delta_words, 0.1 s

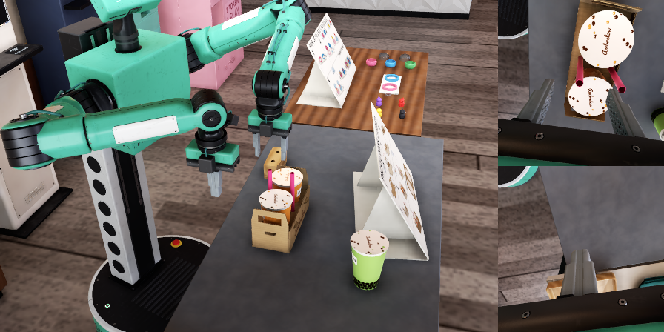R -111 720 1017, 0 100 1, 95 1 -32, 0. L 23 785 1278, -1 100 0, 95 1 -32, 64. Base. Camera 1028, -3 54 84, 100 5 0

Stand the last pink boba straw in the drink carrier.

R right 0 tipaway 0 L right 6 up 41 away 16 tipaway 0 open 31 B500500500
